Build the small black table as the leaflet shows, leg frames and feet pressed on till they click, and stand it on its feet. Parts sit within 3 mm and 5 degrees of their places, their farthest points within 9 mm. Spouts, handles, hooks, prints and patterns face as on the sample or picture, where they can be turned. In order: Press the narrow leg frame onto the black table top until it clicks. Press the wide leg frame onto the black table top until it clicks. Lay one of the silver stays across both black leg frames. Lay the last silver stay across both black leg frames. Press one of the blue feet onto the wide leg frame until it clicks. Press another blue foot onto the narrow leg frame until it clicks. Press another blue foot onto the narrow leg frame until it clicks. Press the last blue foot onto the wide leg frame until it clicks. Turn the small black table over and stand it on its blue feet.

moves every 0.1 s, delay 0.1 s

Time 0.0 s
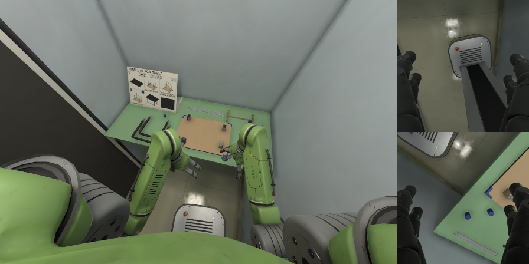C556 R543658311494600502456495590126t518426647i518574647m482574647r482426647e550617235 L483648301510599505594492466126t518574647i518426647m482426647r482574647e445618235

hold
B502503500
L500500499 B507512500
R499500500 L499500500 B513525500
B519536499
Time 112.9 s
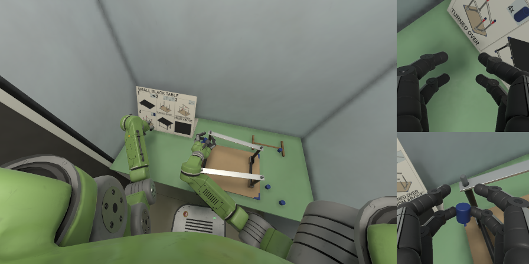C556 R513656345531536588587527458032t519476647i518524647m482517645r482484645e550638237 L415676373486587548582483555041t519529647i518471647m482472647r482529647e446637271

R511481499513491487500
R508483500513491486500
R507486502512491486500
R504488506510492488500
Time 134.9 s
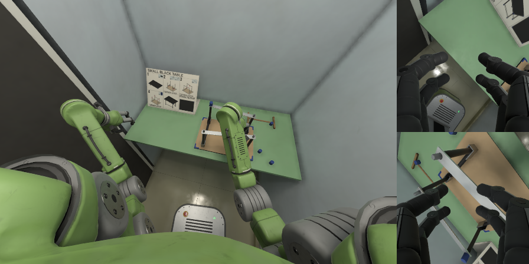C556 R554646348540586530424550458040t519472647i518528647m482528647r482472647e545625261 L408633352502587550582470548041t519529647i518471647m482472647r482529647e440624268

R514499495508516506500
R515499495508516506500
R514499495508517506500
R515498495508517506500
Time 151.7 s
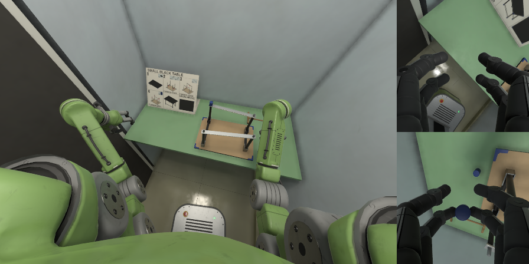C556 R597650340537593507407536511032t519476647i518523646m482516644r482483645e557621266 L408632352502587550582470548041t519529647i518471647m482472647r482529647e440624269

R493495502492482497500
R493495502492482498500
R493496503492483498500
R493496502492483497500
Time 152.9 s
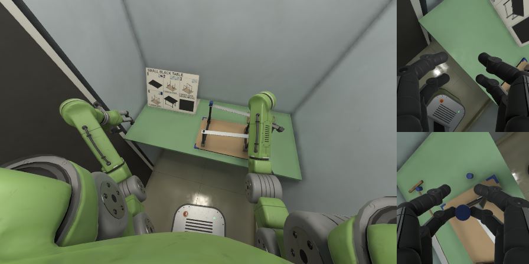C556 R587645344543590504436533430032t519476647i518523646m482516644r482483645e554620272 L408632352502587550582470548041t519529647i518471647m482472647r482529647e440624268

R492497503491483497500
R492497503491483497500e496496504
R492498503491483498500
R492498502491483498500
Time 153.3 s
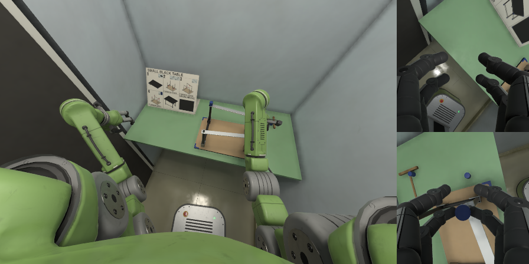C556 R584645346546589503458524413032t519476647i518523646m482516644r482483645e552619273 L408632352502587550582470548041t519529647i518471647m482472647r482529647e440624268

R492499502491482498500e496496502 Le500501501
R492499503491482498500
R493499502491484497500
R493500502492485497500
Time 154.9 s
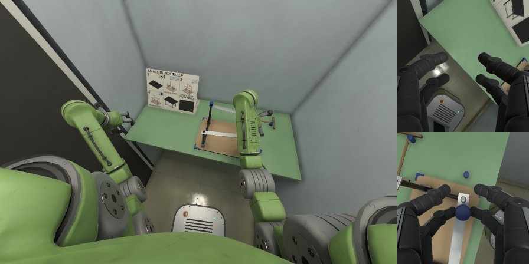C556 R579646349550587503504501400032t519476647i518523646m482516644r482483645e550620275 L408633352502587550582470548041t519529647i518471647m482472647r482529647e440625268

R512509500
R507508499
R503508498
R501508498
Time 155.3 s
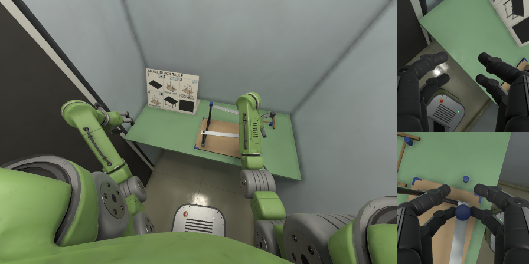C556 R583650349551586502504499400032t519476647i518523646m482516644r482483645e551622275 L408633352502587550582470548041t519529647i518471647m482472647r482529647e440625268

R500506499
R500503499
R500501499
hold
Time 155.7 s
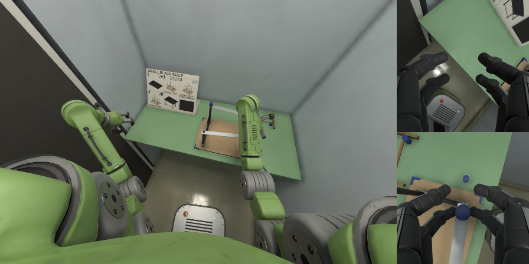C556 R583652349551586502504500400032t519476647i518523646m482516644r482483645e551623275 L408633352502586550582470548041t519529647i518471647m482472647r482529647e440625268

hold
hold
R501502499
R501506499
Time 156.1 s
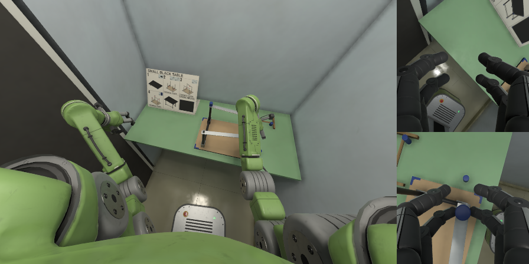C556 R583653349551586502504500400032t519476647i518523646m482516644r482483645e551623275 L408633352502587550582470548041t519529647i518471647m482472647r482529647e440625268

R501510499
R501514499499500500500
R501515499
R501518498
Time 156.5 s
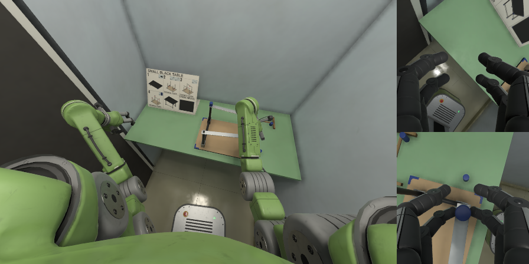C556 R583656349551586501504499400032t519476647i518523646m482517644r482484644e551624275 L408633352502586550582470548041t519529647i518471647m482472647r482529647e440625268

R501519498
R501519498
R501516499
hold
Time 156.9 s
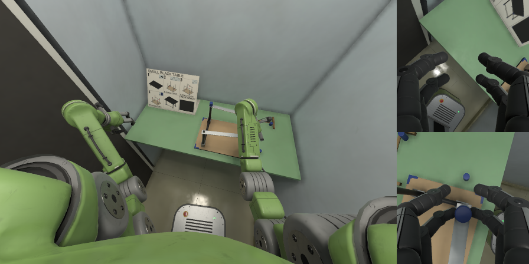C556 R584658351551586502504500400032t519476647i518523646m482516642r482484642e552625276 L408633353502586550582470548041t519529647i518471647m482472647r482529647e441625270

R501514498
hold
Rm500488497r500511497
R501512498m500496499r500504499
R501510498m500500501r500500501
R501505498t500498500i500502500m500501500r500499500
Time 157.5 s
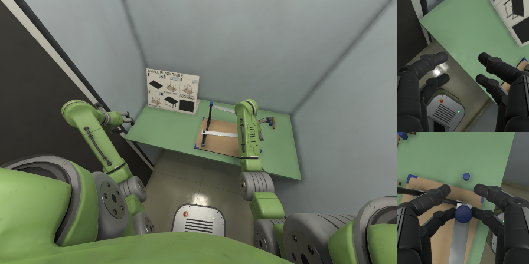C556 R584659350550586502504500400032t519476647i518523646m482518642r482484642e551625275 L408633353502586550582470548041t519529647i518471647m482472647r482529647e440625269

R501498498t500497500i500503500m500501500r500498501
R501493498t500497500i500503500m500501500r500498501
R501488497
R500486498501500500500
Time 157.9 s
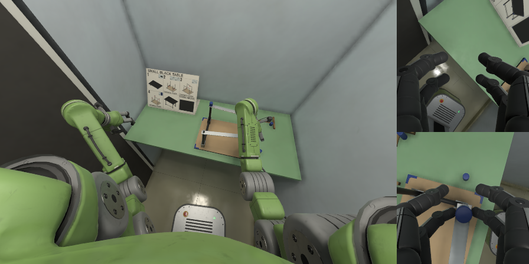C556 R583657349550586501504499400037t519473647i518526646m482520643r482482643e551624274 L408633352502587550582470548041t519529647i518471647m482472647r482529647e440625268

R500487498
R501485498501501500500
R503483498502503501500
R505483499504507502500
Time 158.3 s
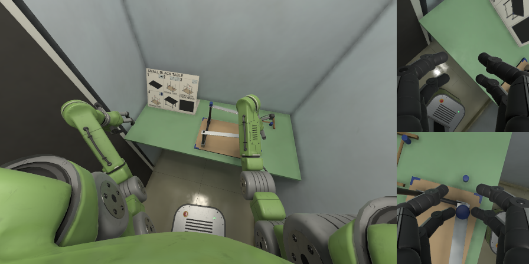C556 R583651349550586502503500400038t519473647i518527646m482520643r482481643e551623275 L408633352502586550582470548041t519529647i518471647m482472647r482529647e440625268

R506486499506510503500m500503502r500497502
R508491498507513504500m500505503r500494503
R509495498508516504500i500501500m500506503r500493503
R510497498509517504500m500505502
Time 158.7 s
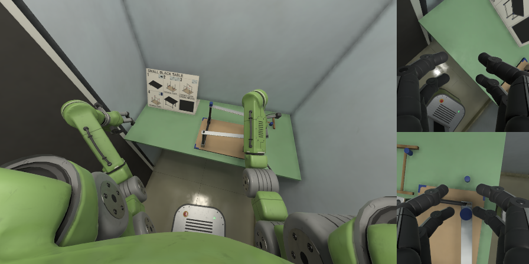C556 R586647349546589502487509401038t519473647i518527646m482523645r482478645e553619276 L408633352502587550582470548041t519529647i518471647m482472647r482529647e440625268

R510499498509517505500r500497501
R510500498509517505500
R510501498509517505500r500498500
R510502498509517505500m500501500
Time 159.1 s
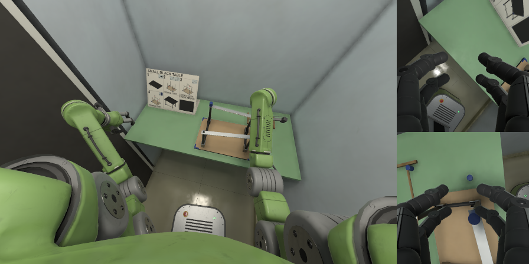C556 R589646349542591502464519408039t519473647i518527646m482527646r482474646e555617276 L408633352502587550582470548041t519529647i518471647m482472647r482529647e440625268

R510503498508517505500r500499500
R510503498508518505500
R509502499508518505500
R509503499508518505500
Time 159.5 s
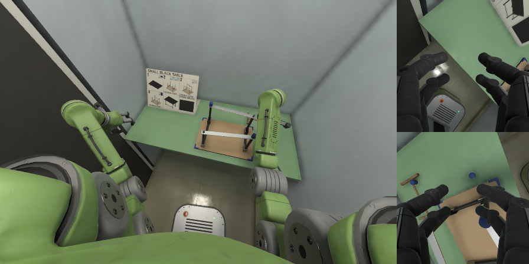C556 R593648348536593504441526424039t519473647i518528646m482527646r482473646e558616275 L408633352502586550582470548041t519529647i518471647m482472647r482529647e440625268

R509504498507517504500
R508505498507518505500
R508505498507518505500
R508505499507518505500
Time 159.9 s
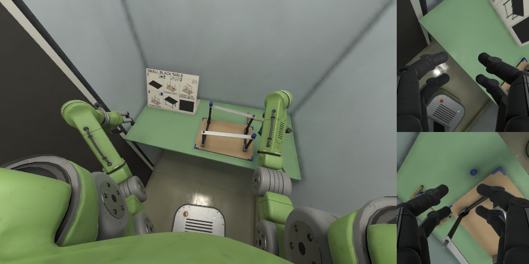C556 R597650348529595505419528448039t519473647i518528646m482527646r482473646e560616274 L408633352502587550582470548041t519529647i518471647m482472647r482529647e440625268

R507505499507518505500
R507506499507518505500
R507506498506518505500
R507506498506518505500
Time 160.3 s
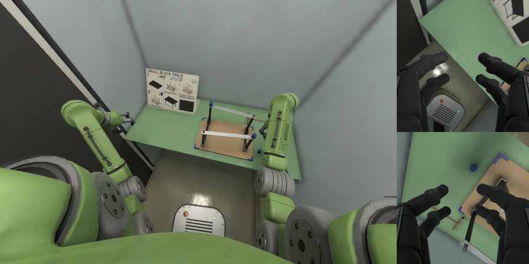C556 R600652348524597508407525475039t519473647i518528646m482527646r482473646e562615274 L408633352502587550582470548041t519529647i518471647m482472647r482529647e440625268

R506506499506518505500
R506507499505518506500
R506506499505518506500e505503500
R506506499506518505500
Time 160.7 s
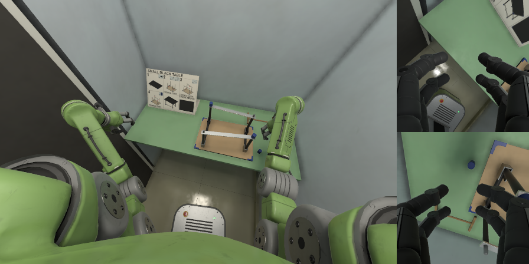C556 R603655348518598509402518503039t519473647i518528646m482527646r482473646e564615273 L408633352502586550582470548041t519529647i518471647m482472647r482529647e440625268

R505507498505518505500
R504505499504514504500
R503504499503510503500
R502502499502506502500
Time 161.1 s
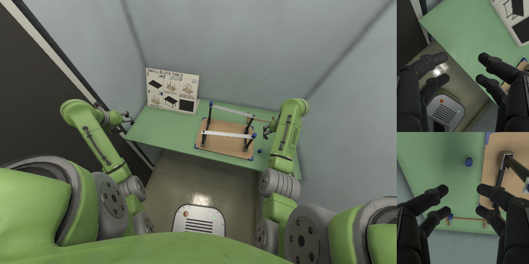C556 R604657348515598512404511526039t519473647i518528646m482527646r482473646e566615272 L408632352502586550582470548041t519529647i518471647m482472647r482529647e440624269

hold
hold
hold
R501501499501503501500
R502503498502508503500
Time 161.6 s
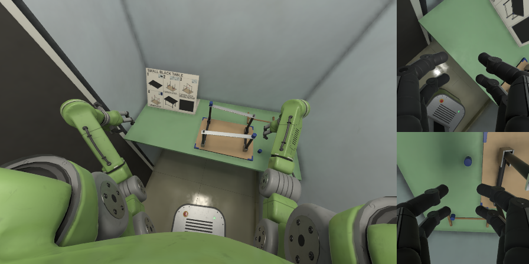C556 R605658348514598513405510530039t519473647i518528646m482527646r482473646e566615272 L408632352502587550582470548041t519529647i518471647m482472647r482529647e440624269

R503505498503513504500
R504506499504516505500
R505507499504518506500
R504508499504519506500
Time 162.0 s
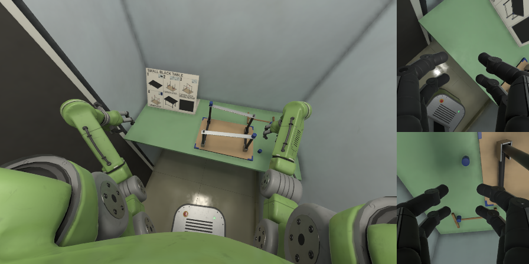C556 R606660348511598515411503546039t519473647i518528646m482527646r482473646e567616271 L408632352502586550582470548041t519529647i518471647m482472647r482529647e440624269

R504507499504519506500
R504507499504518506500
R503507499504518506500
R503508499504518507500
